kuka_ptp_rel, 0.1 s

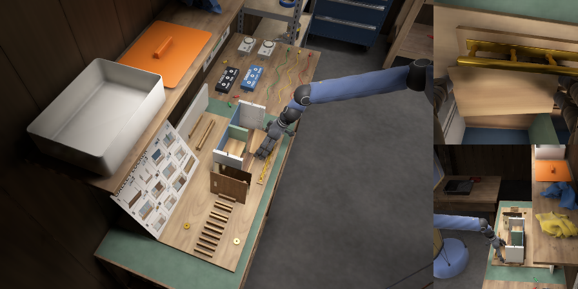R joints 64 59 -84 85 -49 -15 10, 866 -501 43, 37 9 -92, -15 99 3, 144, tips 0 -84 177, 15 83 178, -15 83 178. Torso joints 901. Base. Camera 615 493 1332, 28 -54 -79, -89 -45 -1

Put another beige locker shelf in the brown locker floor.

PTP_REL {A1 0.30, A2 -0.44, A3 -0.05, A4 -0.41, A5 -1.01, A6 -0.20, A7 0.58}
GRIP(129.1)
